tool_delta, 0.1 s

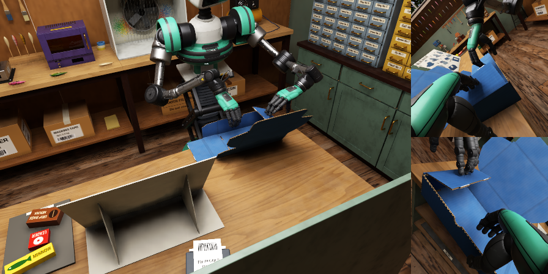R 74 717 1123, -2 100 1, 66 2 -75, 53, tips 15 13 125, 21 82 125, 4 82 125, -13 80 122, -27 83 110. L 286 695 1139, -27 96 -11, 89 29 34, 96, tips 15 12 123, 21 -105 124, 4 -105 125, -12 -106 121, -28 -104 102. Base. Camera 1584, -4 58 81, 100 6 0

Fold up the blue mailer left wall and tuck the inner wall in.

R501500449493499503511t500492500i500507500m500507500r500509500l500508498 L500501502499500499500t500500501i500500500m499501501r500500499l500500500 B500500500
